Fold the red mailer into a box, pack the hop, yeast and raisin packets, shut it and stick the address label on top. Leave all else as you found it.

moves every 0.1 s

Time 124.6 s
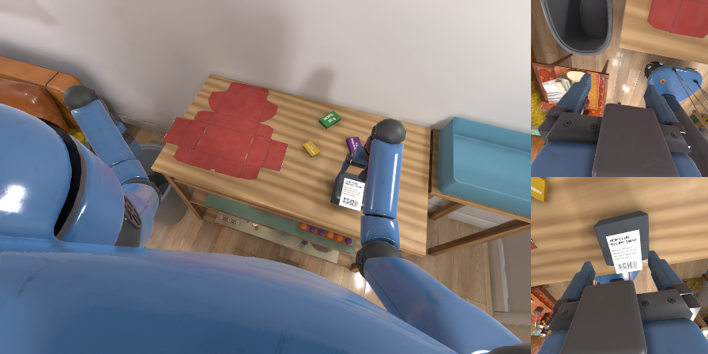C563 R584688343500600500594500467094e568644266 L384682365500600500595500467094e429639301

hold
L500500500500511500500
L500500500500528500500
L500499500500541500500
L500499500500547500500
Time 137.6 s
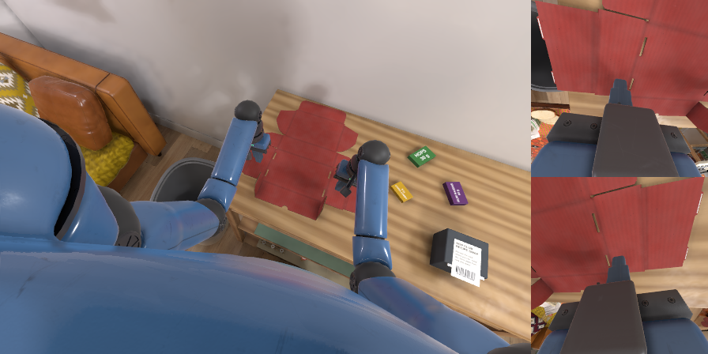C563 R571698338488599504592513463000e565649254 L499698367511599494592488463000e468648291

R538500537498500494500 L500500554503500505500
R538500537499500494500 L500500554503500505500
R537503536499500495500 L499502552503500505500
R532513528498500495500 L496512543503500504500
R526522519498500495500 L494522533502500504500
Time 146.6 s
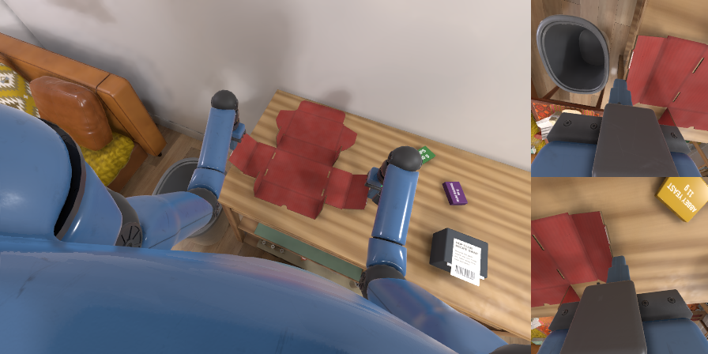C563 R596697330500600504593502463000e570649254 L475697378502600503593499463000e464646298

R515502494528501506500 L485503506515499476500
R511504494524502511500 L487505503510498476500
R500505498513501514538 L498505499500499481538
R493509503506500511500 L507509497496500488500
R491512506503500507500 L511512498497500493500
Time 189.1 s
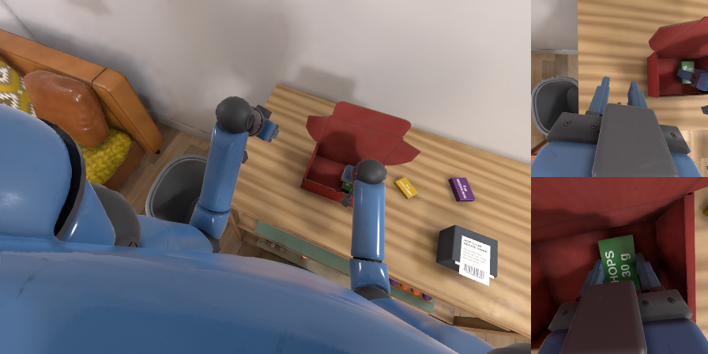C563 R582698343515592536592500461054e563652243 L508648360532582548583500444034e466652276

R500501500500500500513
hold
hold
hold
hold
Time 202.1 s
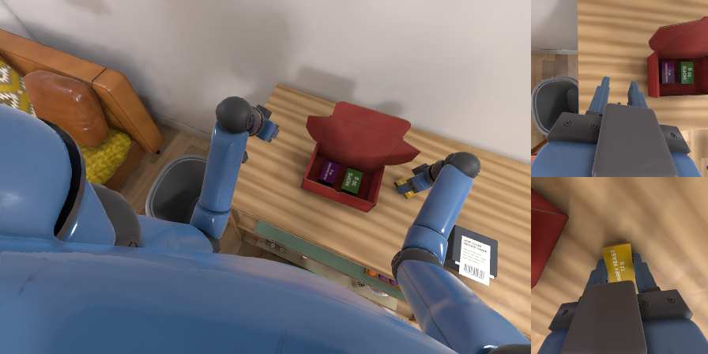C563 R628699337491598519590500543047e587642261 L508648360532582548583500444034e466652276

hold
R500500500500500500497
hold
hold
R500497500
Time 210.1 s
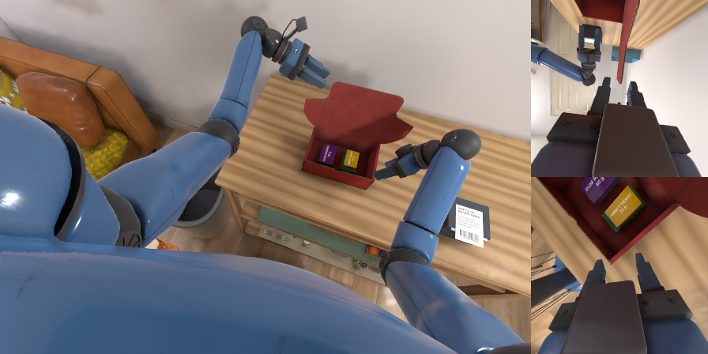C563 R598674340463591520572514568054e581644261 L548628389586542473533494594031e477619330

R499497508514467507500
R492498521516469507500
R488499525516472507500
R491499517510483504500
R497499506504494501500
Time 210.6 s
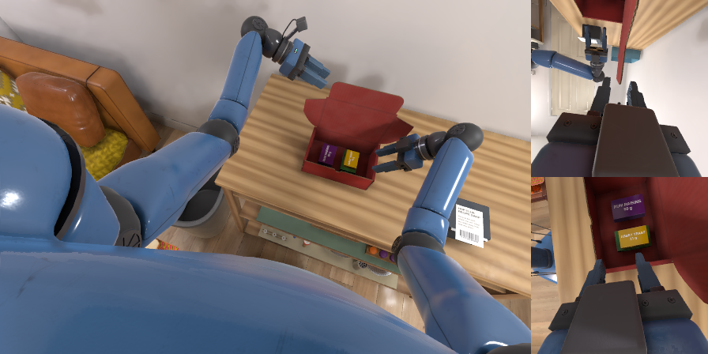C563 R594674348444581519533501594054e587638269 L548628389586542473533494594031e477619329

hold
hold
hold
hold
hold
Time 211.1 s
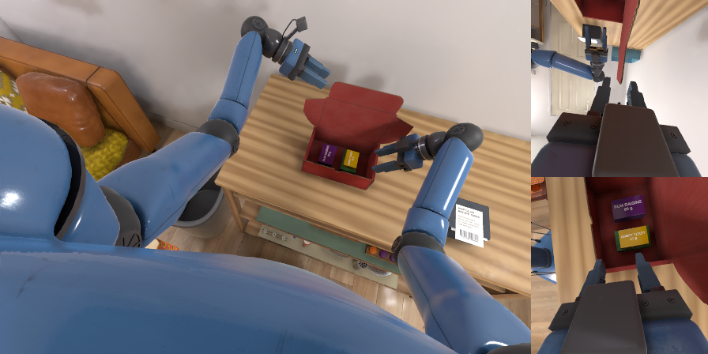C563 R594674349444581519533500594054e587638269 L548628389586542473533494594031e477619330

L500500499
hold
hold
hold
hold
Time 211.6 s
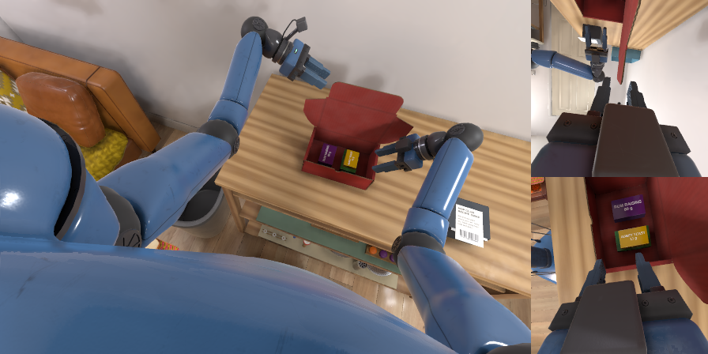C563 R594674349444581519533500594054e587638269 L548628389586542473533494594031e477619329

R499509499 L511505496499500500500
R499517498 L522511492498500501500
R500517498 L527513490497500501500
R501512499 L525512491498500501469
R500506500 L515507495
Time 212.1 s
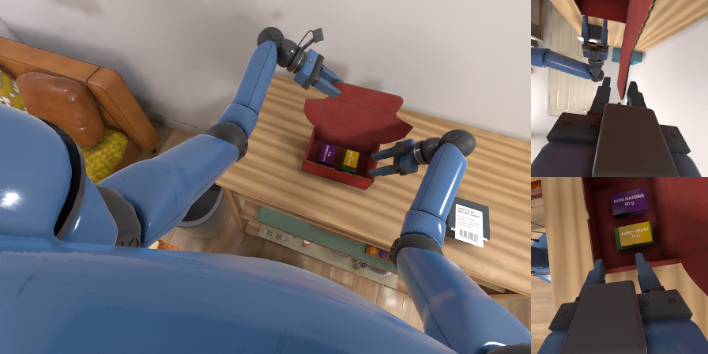C563 R594679348444580520533500595054e586639269 L560634385586543471533498594031e482619328

L505503499499500500500
hold
hold
hold
hold
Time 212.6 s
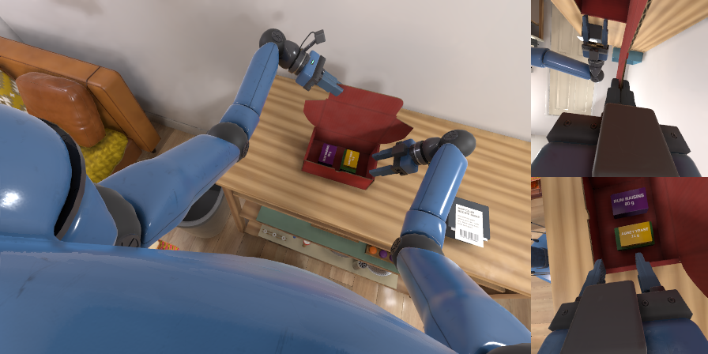C563 R594679348444581520533500595054e587639269 L560634385586542471533498594006e483619328

hold
hold
hold
L500500500502500500500
L499502495512499496500
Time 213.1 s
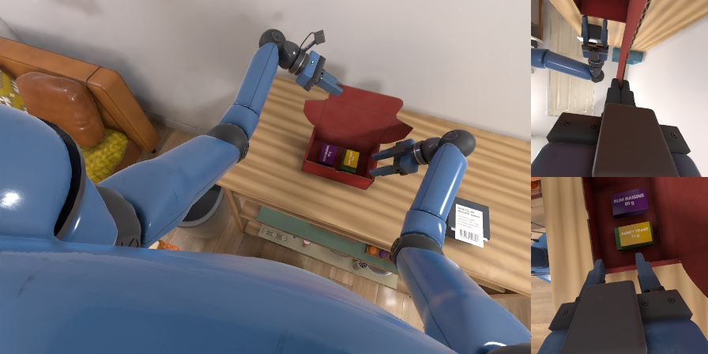C563 R594679348444580519533500595054e587639269 L560634385586542472533495594005e483620328

L497503490524499492500
L496504487529500490500
L496505487529501490500
R500506500 L497507488529500490500
L498508489529500490500
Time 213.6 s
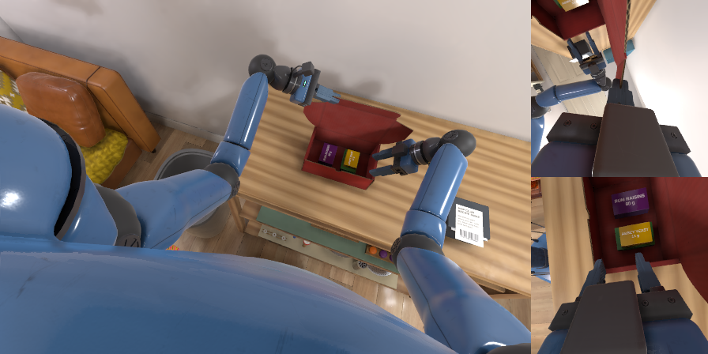C563 R595679348444581520533500594054e587639269 L557636378593536491528448580002e477636311

L498509489529500490500
L499510490529500490500
L499510492528499490500
L500511493527499490500
L500511495527500490500
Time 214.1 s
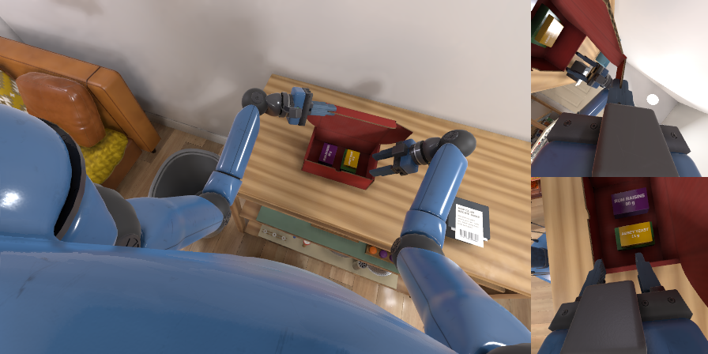C563 R595679348444581520533500594054e587639269 L555640373598519506515410542002e472646296

L501512495528500490500
L502513497531500489500
L502515499534500488500
L503515502535499488500
L503514504535499488500
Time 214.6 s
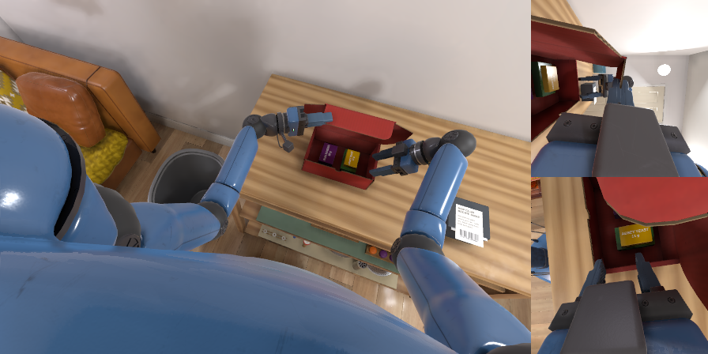C563 R595679348444581520533500594054e587639269 L555648371599490508492403476002e470648291

L504514506535499488500
L505512507532499489500
L505510507527500490500
L505508507524500492500
L505507506522499493500
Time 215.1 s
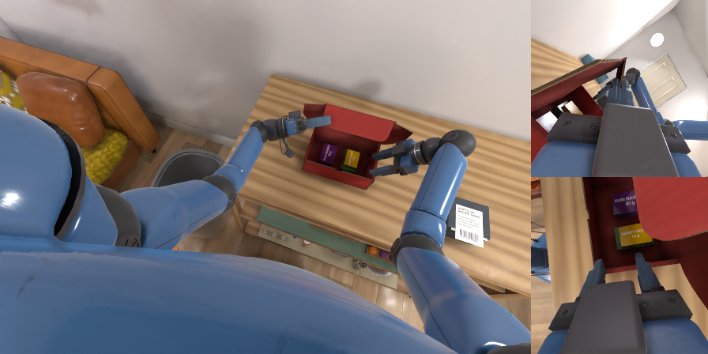C563 R595679348444581520533500594054e587639269 L556653374595469497476432431002e475641305

L504505504514499495500
L503502502505500498528
L503498500492500503500
L502495499481500507500
L501493497475500509500
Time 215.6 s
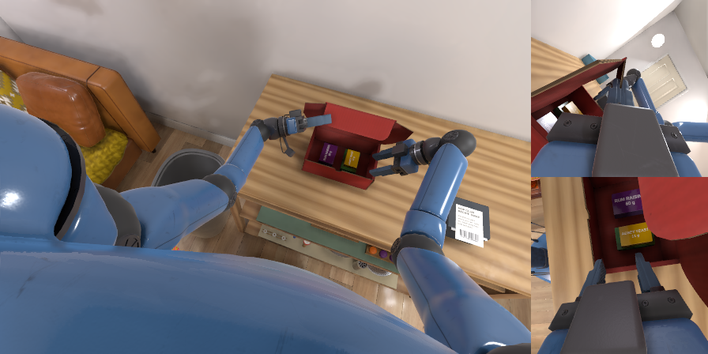C563 R595679348444581520533500594054e587639269 L557652375596473500479425438008e475640306

L501492497473500509538
L497491498470500510500
L492490498467500511500
L488488497465499512505
R500496500 L478486497465500512500
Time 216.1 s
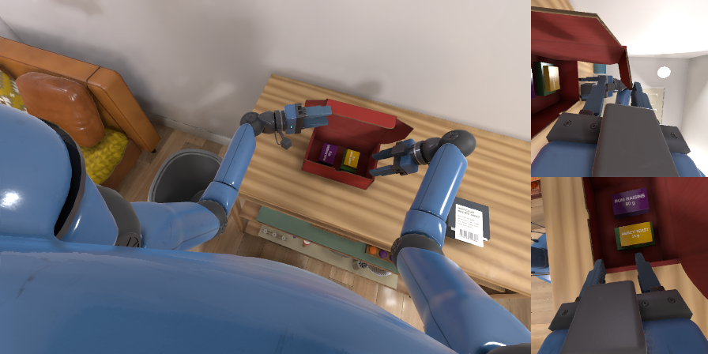C563 R595679348444581520533500594054e587639269 L552646373599497510498400492045e469648292

R500483500 L467484498467500512510
R513475505499509497500 L470489503485499516500
R533477510497523493500 L484499510513500523500
R547481511497531493500 L495505516531503527500
R552483508499533495500 L499507518535506530500
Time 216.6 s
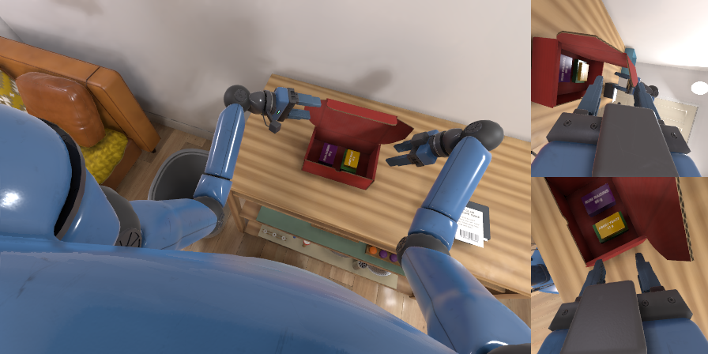C563 R610668352460586533563499577054e589638268 L542644377593534515536408483055e467647294

R539479509501532497500 L499508518535508531500
R518470514503529499500 L498508518534511532500
R501464523504527500500 L496508518531514532500
R494462533505525502500 L496507518529516533500
R494472529504518502500 L496508518527518534500
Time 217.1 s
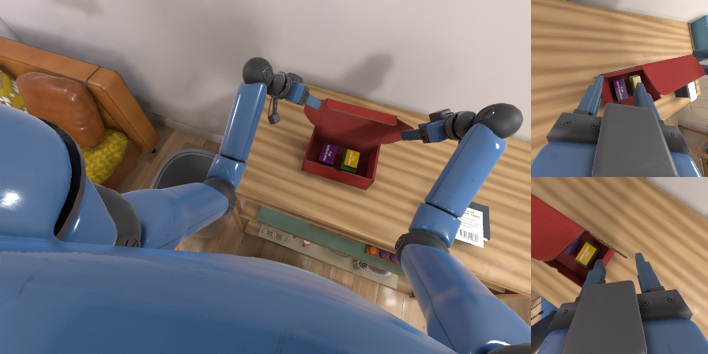C563 R616651364483583554593496536054e589637270 L540648387565571527563469429055e475642303

R498489513502508501500 L497508518525519535500
R500499502 L499506513518515526500
L500501505508507512500
hold
hold
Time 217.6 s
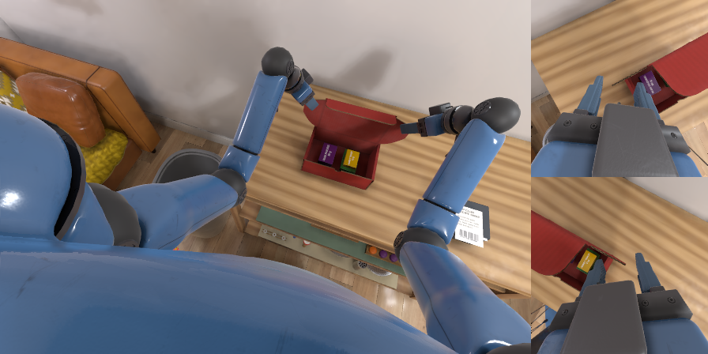C563 R615650365485582555595496532054e587636271 L539650391546582533554504416055e481637308

hold
R500500500
R500503501 L502503501
R498513506501501500500 L509513505501500500500
R494521508502501499500 L514521505502502499500
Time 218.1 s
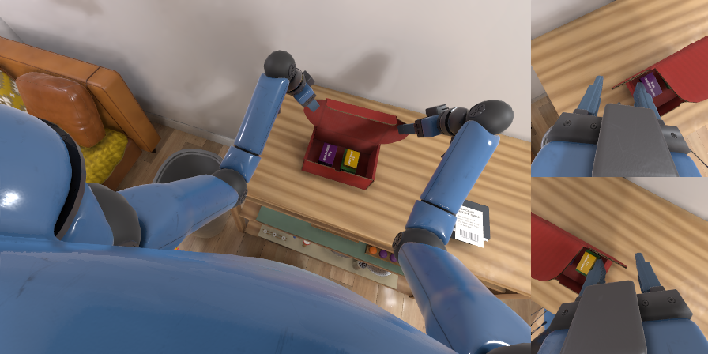C563 R614654367485582556595496531054e587637271 L542654393547582534554505416055e482637307

R486516497503499499500 L511516491503503499500
R479506485503498499500 L506507476503502499500
R476502478501503500500 L504502468501497499500
R475501479501509501486 L506501467500491499484
R477501488501515502500 L509501475500484498500
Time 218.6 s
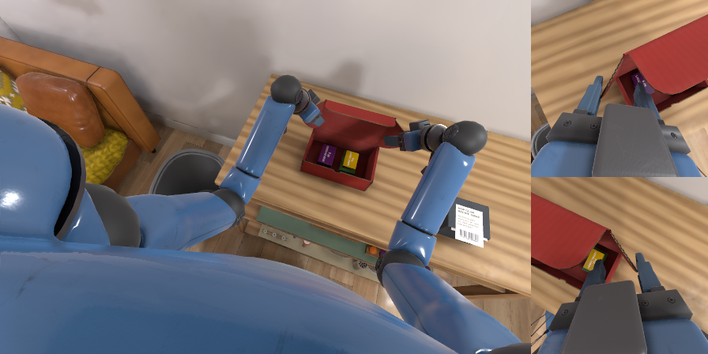C563 R604657359491580560597494523055e579645261 L545657380545580540560506420056e480644297

R483502496501521502468 L510502486500479497466
R488502501502526503500 L509502493499475496500
R490502503502528503460 L508502496499472496471
R493502503502528503500 L506501498500471496500
R496502503502525503471 L505501498500475497485
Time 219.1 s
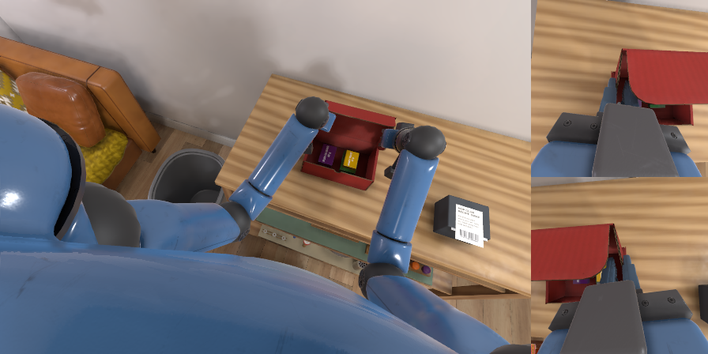C563 R599657359517578560597499474008e570648255 L548658377526577558591501458008e484645289

R498501502502515502500 L503500499500485498500
L503500499
R499500501
hold
hold
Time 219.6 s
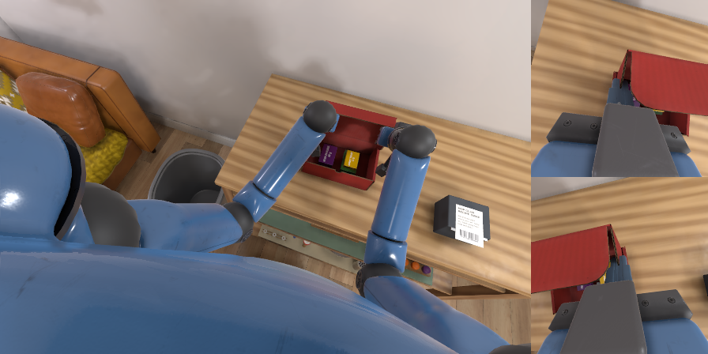C563 R599658359522577560594500465002e568649255 L549658377521577560594501467002e486645289

R497506493509499497500 L499506492508501496500
R494512486518499493500 L496512485518501493500
R492516482522500492500 L494516481521501492500
R493517483521500492500 L494517483520500492500
R494519486521500492500 L495519486520500492500
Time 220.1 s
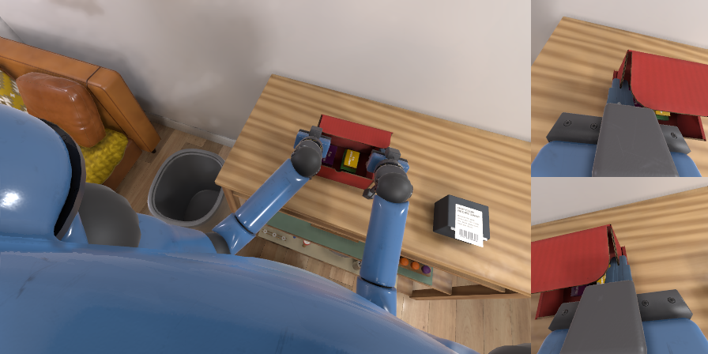C563 R596664352530549582594501465002e562654232 L546664370529549582594501467002e472652273

R496519489520500492500 L496520488520501492500
R497512493512499495500 L499514492512501495500
R498505498
hold
hold
